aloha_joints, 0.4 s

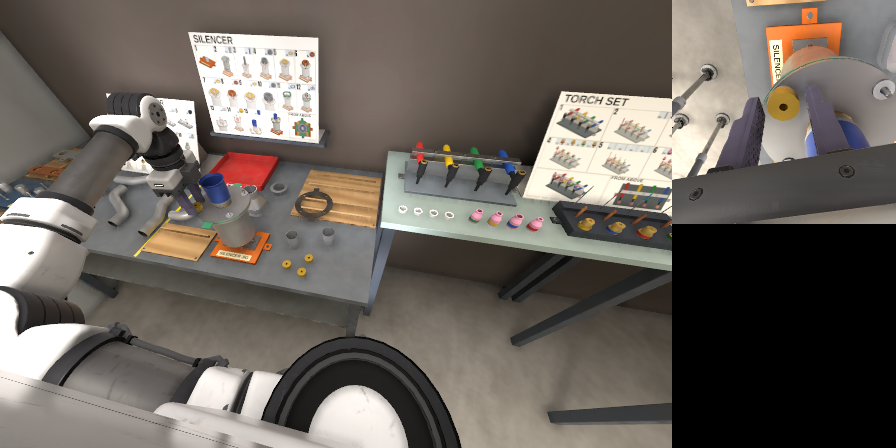R joints -95 98 80 85 83 101 89, 588 445 210, 0 1 -100, 99 16 0, 35. Torso joints 562. Base. Head 11 49. Camera 247 16 611, 65 13 -75, 20 -98 0
[-1.656, 1.718, 1.392, 1.482, 1.445, 1.760, 1.555, 0.32, 0.562, 0.000, 0.000, 0.000, 0.199, 0.848]

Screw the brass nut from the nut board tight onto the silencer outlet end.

[-1.665, 1.795, 1.451, 1.462, 1.366, 1.715, 1.155, 0.32, 0.562, 0.000, 0.000, 0.000, 0.198, 0.848]
